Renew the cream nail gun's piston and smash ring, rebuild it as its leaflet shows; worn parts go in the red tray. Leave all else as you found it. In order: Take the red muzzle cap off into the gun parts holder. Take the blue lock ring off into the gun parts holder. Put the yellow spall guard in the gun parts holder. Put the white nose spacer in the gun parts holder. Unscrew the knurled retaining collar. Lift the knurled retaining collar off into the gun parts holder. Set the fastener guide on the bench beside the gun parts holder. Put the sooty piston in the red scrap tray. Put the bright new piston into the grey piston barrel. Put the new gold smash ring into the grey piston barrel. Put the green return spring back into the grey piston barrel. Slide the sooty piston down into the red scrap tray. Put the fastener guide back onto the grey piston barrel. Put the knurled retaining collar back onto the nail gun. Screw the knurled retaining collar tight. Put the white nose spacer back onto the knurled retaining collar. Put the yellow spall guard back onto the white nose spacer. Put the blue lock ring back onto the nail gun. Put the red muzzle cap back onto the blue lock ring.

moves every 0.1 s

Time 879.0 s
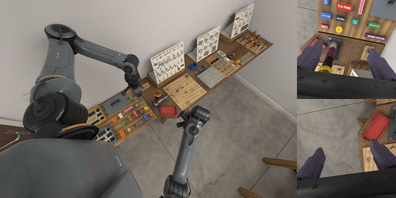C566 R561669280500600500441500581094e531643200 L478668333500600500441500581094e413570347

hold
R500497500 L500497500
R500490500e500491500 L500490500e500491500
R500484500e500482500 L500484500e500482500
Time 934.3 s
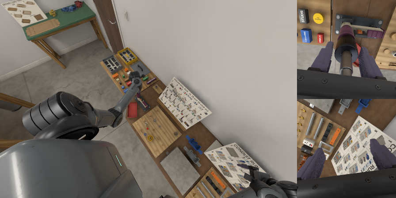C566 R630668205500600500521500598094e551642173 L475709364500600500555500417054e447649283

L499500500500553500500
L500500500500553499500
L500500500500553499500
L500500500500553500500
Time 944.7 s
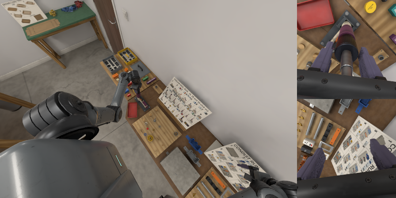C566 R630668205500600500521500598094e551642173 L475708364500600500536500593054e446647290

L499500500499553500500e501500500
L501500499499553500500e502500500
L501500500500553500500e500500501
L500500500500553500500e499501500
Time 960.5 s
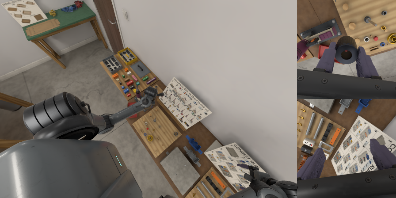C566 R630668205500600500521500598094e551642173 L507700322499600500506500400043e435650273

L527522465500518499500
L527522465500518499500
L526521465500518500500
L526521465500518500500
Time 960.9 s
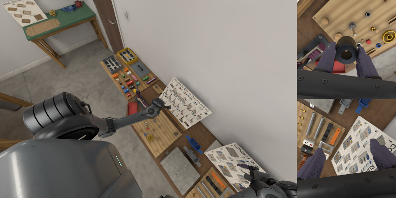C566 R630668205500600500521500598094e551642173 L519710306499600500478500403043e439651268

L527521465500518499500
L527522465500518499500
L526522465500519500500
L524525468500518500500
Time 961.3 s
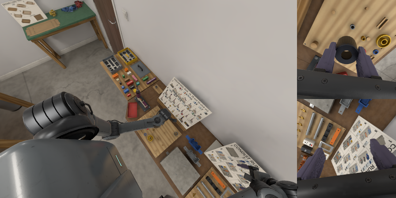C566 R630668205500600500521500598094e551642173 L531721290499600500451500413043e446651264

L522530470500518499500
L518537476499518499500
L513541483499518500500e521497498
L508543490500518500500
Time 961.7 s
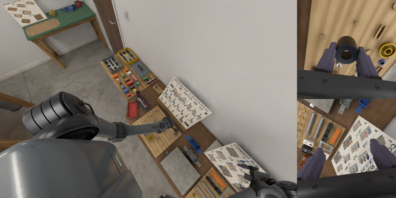C566 R630668205500600500521500598094e551642173 L538738281499600500429500430043e456650262

L503541496500517499500
L500532499500510499500
L500522501500503500500
L500514501
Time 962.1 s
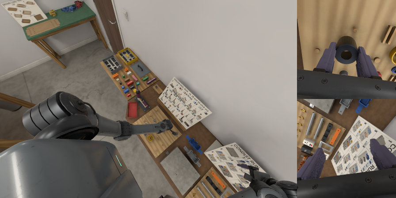C566 R630668205500600500521500598094e551642173 L539751280500600500420500440043e463648263

L500509501
hold
hold
hold
hold
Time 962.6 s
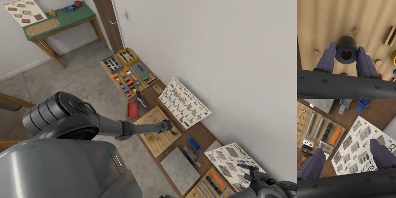C566 R630668205500600500521500598094e551642173 L538753280500600500421500439043e465647264

L500504500
L500508500
L501507500
L501505500500500500513
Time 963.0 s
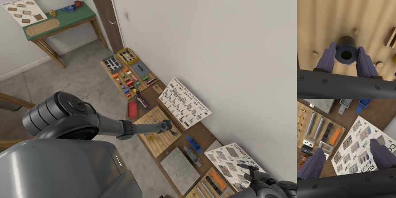C566 R630668205500600500521500598094e551642173 L539756280500600500420500439043e468647265

hold
hold
hold
L499500501
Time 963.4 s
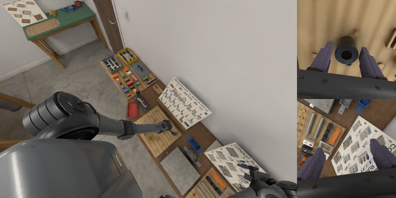C566 R630668205500600500521500598094e551642173 L539756280500600500420500439056e468646265

hold
hold
hold
L500496500
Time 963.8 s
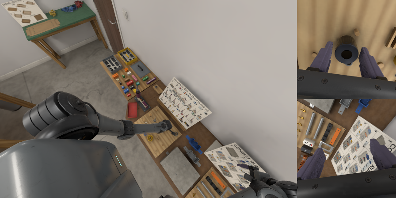C566 R630668205500600500521500598094e551642173 L538756280500600500421500439056e468647265

L500491500
L500486500
L499481500500500500478
L495474506
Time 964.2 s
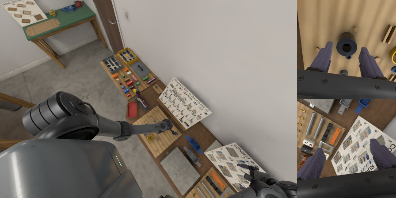C566 R630668205500600500521500598094e551642173 L538748280500600500421500439056e463648263

L489468514
L483466523
L478466529
L476466532
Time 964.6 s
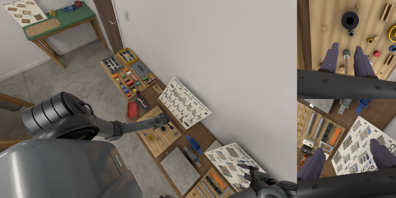C566 R630668205500600500521500598094e551642173 L530733291500600500421500439034e450651263

L475467533
L475468534
L475468534
L476468533
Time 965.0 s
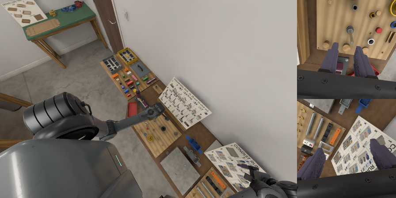C566 R630668205500600500521500598094e551642173 L519719306500600500421500439034e441651264

L476468533
L475468533
L475468533
L476468533e503500498
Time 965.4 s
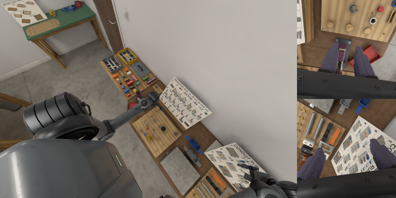C566 R630668205500600500521500598094e551642173 L508704320500600500420500439034e437651264

L476468533e507500499
L476468532e507500504
L475469533e508501508
L474473535e510501511
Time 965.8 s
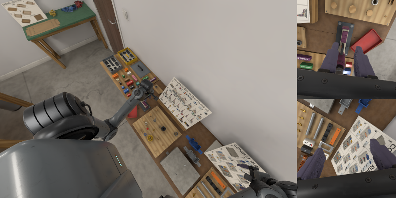C566 R630668205500600500521500598094e551642173 L497690335500600500421500439034e441651265

L473478537e510500515
L471484539
L469490541
L469496541
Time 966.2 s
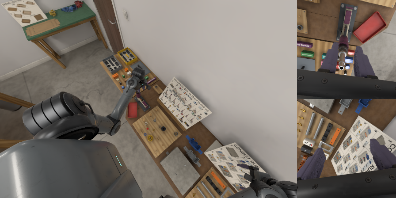C566 R630668205500600500521500598094e551642173 L484684352500600500421500439034e445651272

L471501539
L478507530
L485512520
L492521510
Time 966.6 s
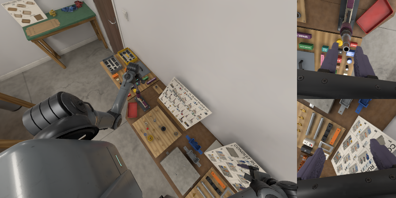C566 R630668205500600500521500598094e551642173 L476687364500600500421500439034e447650280

L497529503
L500530500
L500525499500500500475
L500517500
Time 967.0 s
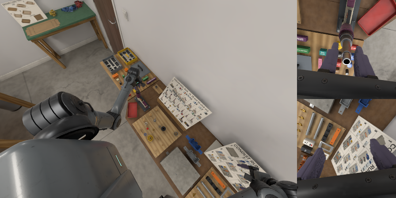C566 R630668205500600500521500598094e551642173 L475700364500600499421499439034e446650279

L500511500
L500505500
hold
hold
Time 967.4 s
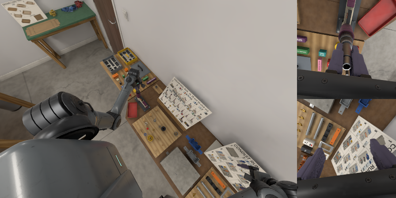C566 R630668205500600500521500598094e551642173 L475702364500600500421500439018e446650279

hold
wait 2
L500495500
L500489500
L501481500
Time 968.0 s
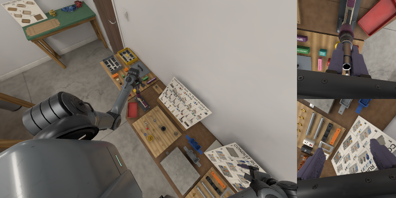C566 R630668205500600500521500598094e551642173 L475700364500600500421500439018e446650279

L501476500
L500474501
L499474499
L500478493
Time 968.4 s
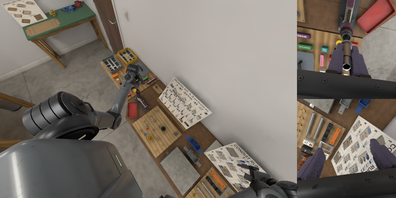C566 R630668205500600500521500598094e551642173 L475689364500600500421500439018e446650280

L501485485500500500500
L501497474
L502508465
L502521461
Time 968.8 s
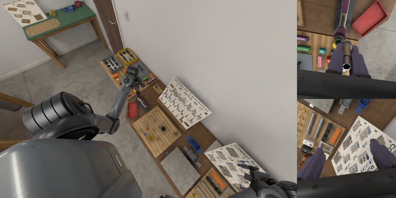C566 R630668205500600500521500598094e551642173 L476687353500600500421500439018e443651271

L501531461
L501536462
L502537463
L502537464
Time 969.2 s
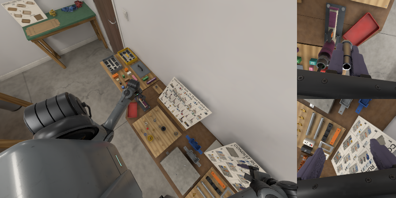C566 R630668205500600500521500598094e551642173 L476702337500600500421500439018e435650256

L501537464
L501537464
L502537464
L502537463
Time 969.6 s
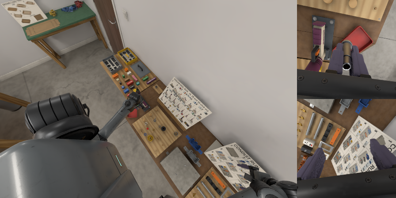C566 R630668205500600500521500598094e551642173 L477719321500600500421500439018e428648246

L501537464
L501538465e486495492
L501538467
L501538473
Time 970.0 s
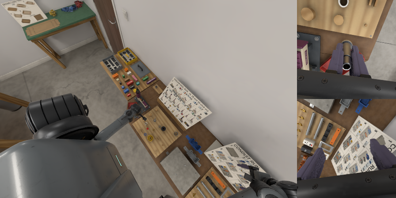C566 R630668205500600500521500598094e551642173 L478734307500600500421500439018e422646243

L501536480
L501529489
L500521497
L500514501
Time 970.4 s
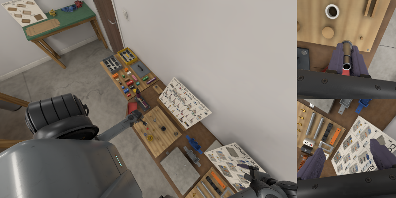C566 R630668205500600500521500598094e551642173 L478749299500600500421500439018e425647244

L500508501
L500504500
hold
hold
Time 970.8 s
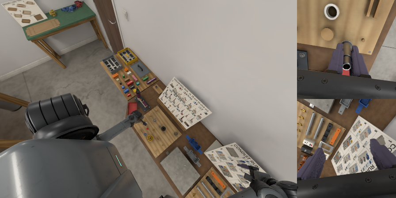C566 R630668205500600500521500598094e551642173 L478752299500600500421500439018e426647244

hold
L500504500
L500508500
L500507500
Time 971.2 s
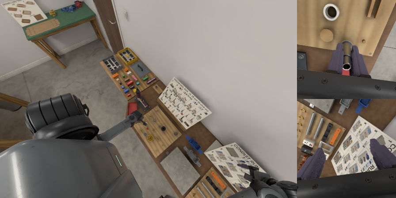C566 R630668205500600500521500598094e551642173 L478754299500600500421500439018e427647245

L499505500500500500514
L499503500
hold
hold
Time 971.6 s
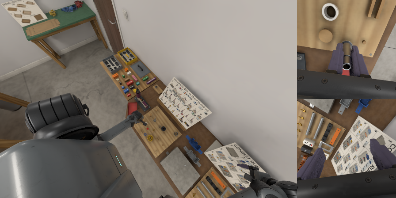C566 R630668205500600500521500598094e551642173 L478755299500600500421500439023e427648245

hold
hold
hold
hold
L500495500
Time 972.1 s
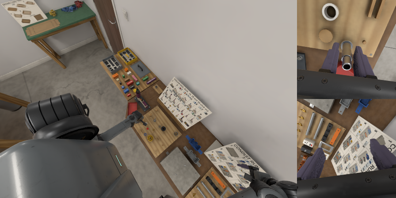C566 R630668205500600500521500598094e551642173 L478755299500600500421500439032e427648246

L500488500
L500482500
L500477500
L500474500
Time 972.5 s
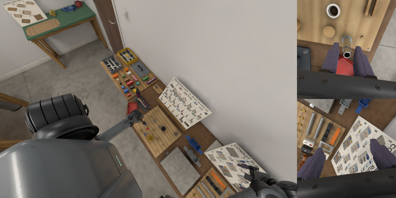C566 R630668205500600500521500598094e551642173 L478746300500600500421500439032e424646243

L500473501500500500496
L500470509
L500466519
L499463530
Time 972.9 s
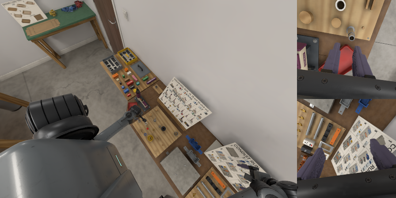C566 R630668205500600500521500598094e551642173 L478732305500600500420500439028e422645241

L499463537
L499464541
L498466542
L498466542
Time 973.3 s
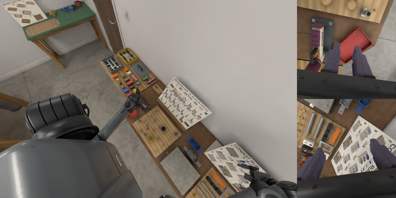C566 R630668205500600500521500598094e551642173 L477716323500600500420500439028e428648246

L498465542
L499465542
L499466542
L498466543
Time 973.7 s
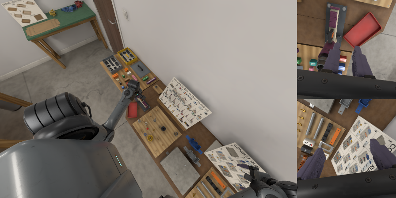C566 R630668205500600500521500598094e551642173 L476700342500600500421500439028e437651258

L498469543
L498476543e519499538
L498485541
L499499532
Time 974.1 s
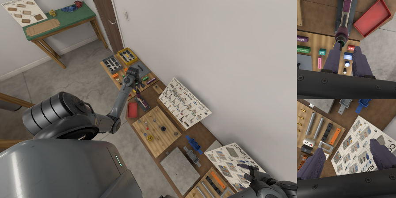C566 R630668205500600500521500598094e551642173 L475691360500600500420500439028e445650274

L499511522
L499522510
L500527503
L500525499
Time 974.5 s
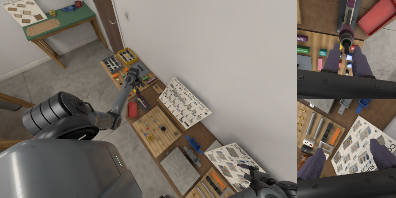C566 R630668205500600500521500598094e551642173 L475701364500600500421500439028e446650279

L500519500500500500472
L500513500
L500508500
hold
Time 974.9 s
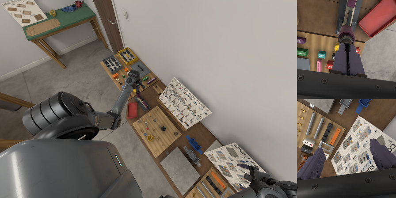C566 R630668205500600500521500598094e551642173 L475706364500600500421500439009e446650279

hold
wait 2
L500495500
L500488500
L500478501
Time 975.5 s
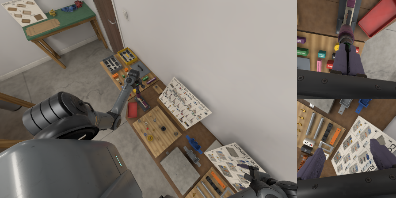C566 R630668205500600500521500598094e551642173 L475704364500600500421500439008e446650279

L500472501
L501470500
L501470500
L500470501
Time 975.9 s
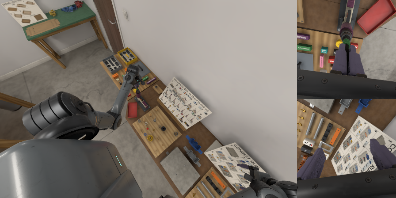C566 R630668205500600500521500598094e551642173 L475691364500600500421500439008e446650279

L499471500
L494477496500502500500
L489484492500505500500
L483495488500506500500
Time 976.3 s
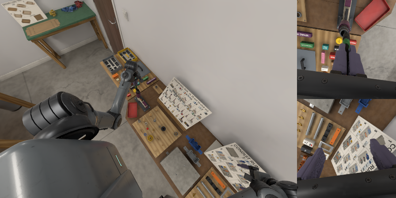C566 R630668205500600500521500598094e551642173 L473681362500600500418500442008e446650279

L480506486500506500500
L479522485500506500500
L480535486500505500500
L482542487500505500500
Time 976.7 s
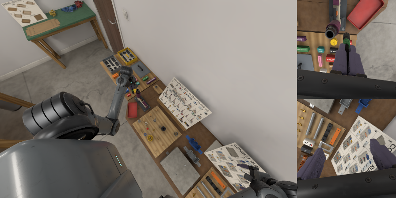C566 R630668205500600500521500598094e551642173 L465687357500600500414500449008e444651269

L485545489500506500500
L486546490500506501500
L487546491500505500500
L487546491500505500500
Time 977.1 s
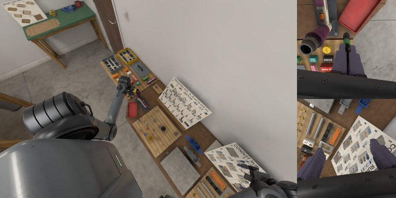C566 R630668205500600500521500598094e551642173 L457710352500600500410500457008e441651263

L488545491500506500500
L489542492501506500500
L492536494501505500500
L495525497500505500500
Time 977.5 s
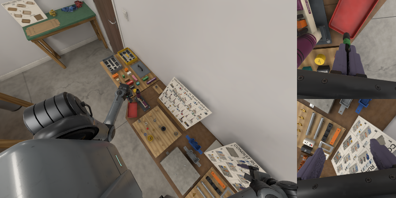C566 R630668205500600500521500598094e551642173 L453727349500600500407500464008e438651262

L498514499500506500500
L499506500e495500503
hold
hold
